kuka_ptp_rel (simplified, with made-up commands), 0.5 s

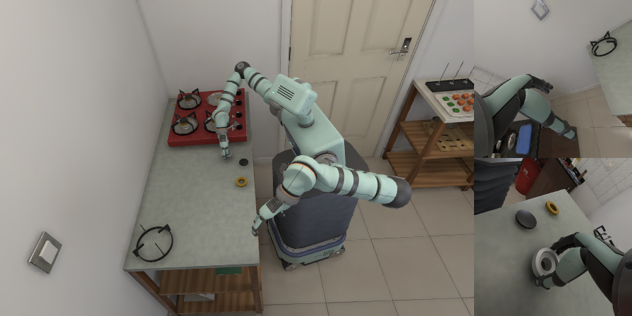R joints 99 95 -105 126 -71 36 124, 415 -237 29, 0 0 -100, 25 97 0, 52, tips 12 5 105, 20 70 106, 5 70 105. L joints 62 134 -19 106 144 -94 59, 400 427 385, 0 0 -100, -97 -25 0, 81, tips 13 10 103, 18 -89 104, 3 -90 105. Torso joints 156. Base. Camera 530 816 1118, -11 -67 -73, -96 26 -9

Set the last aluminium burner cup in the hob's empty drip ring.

R: PTP_REL {A1 1.12, A2 0.99, A3 0.69, A4 0.58, A5 -0.13, A6 1.64, A7 0.55}
R: GRIP(34.7)
R: SET_thumb({thumb_x 1.6, thumb_y 14.6, thumb_z -3.1})
R: SET_index({index_x -0.6, index_y -10.5, index_z -1.8})
R: SET_middle({middle_x -0.1, middle_y -9.2, middle_z -2.1})
L: PTP_REL {A1 0.07, A2 0.03, A3 -0.07, A4 0.02, A5 0.01, A6 0.01, A7 -0.02}
